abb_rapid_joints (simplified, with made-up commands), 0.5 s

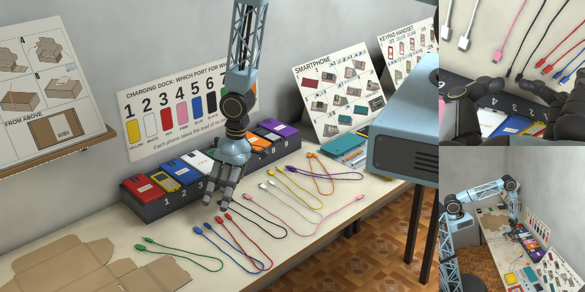R joints 20 68 8 104 -28 4 -87, 659 -116 59, 10 6 -99, -13 99 5, 25, tips 0 -26 158, 30 124 157, 0 23 160, -30 116 165. Torso joints 793. Base. Camera 17 808 822, 52 -71 -48, -83 -55 -8
MoveAbsJ [19.8,67.9,7.7,104.3,-27.9,3.9,-86.9], v10, fine, tool0;
g_MoveTo 25.5;
Set_thumb [0.0,-25.7,157.6];
Set_index [30.3,124.3,157.0];
Set_middle [0.0,23.1,159.8];
Set_ring [-30.3,115.7,164.6];
Set_torso [792.9];
Set_base [0.0,0.0,0.0];

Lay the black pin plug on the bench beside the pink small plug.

MoveAbsJ [20.0,68.3,8.8,102.9,-29.4,5.5,-88.4], v30, fine, tool0;
g_MoveTo 25.4;
Set_thumb [0.0,-25.5,157.6];
Set_index [30.3,124.4,157.0];
Set_middle [0.0,23.2,159.7];
Set_ring [-30.3,122.8,159.0];
Set_base [0.2,0.0,0.0];
